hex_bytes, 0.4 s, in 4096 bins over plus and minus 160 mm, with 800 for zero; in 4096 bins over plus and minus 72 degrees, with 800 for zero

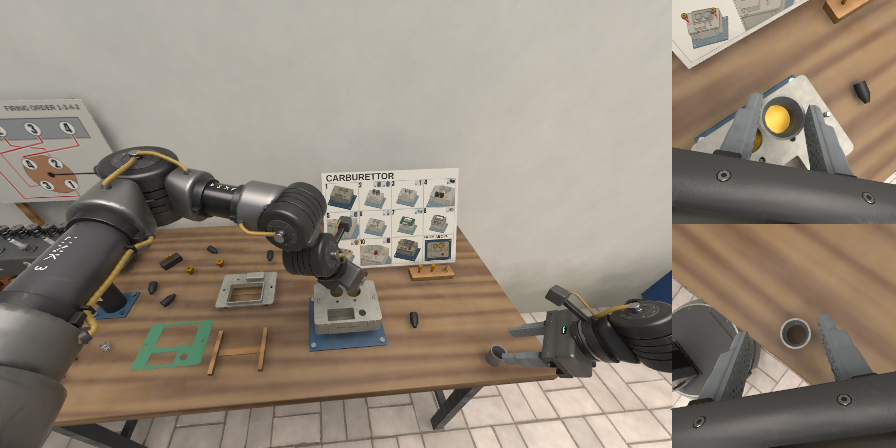R 368 528 249, -44 84 33, 60 0 80, 58. L 39 473 388, 39 80 45, 76 0 -66, 38. Base. Camera 1476, 0 63 77, 100 0 0

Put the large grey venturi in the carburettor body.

80080080080080080077E7D38138387FF7FC801FFF800800800
